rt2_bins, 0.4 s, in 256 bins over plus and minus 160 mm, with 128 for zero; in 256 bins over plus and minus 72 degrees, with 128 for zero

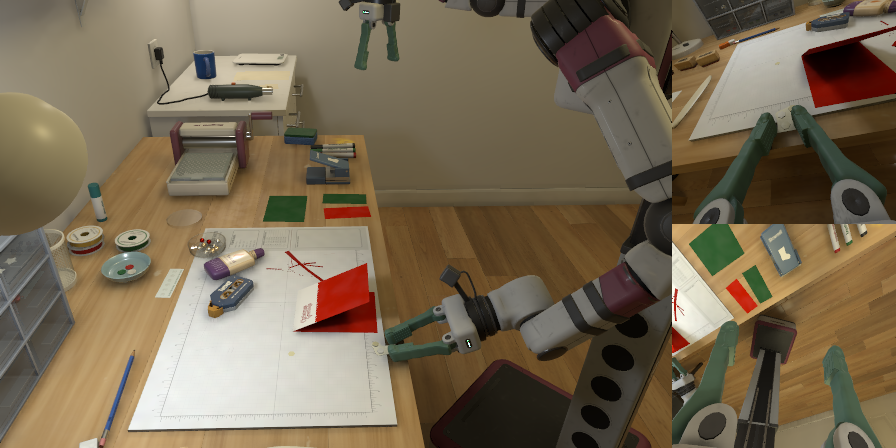R 542 29 323, 0 0 -100, 0 -100 0, 100. L 137 451 17, 64 68 -36, 73 -69 0, 20. Camera -208 948 585, 60 -62 -51, -72 -69 0

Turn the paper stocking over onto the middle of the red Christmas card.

0 128 128 128 128 128 128 0 129 128 157 139 140 122 207
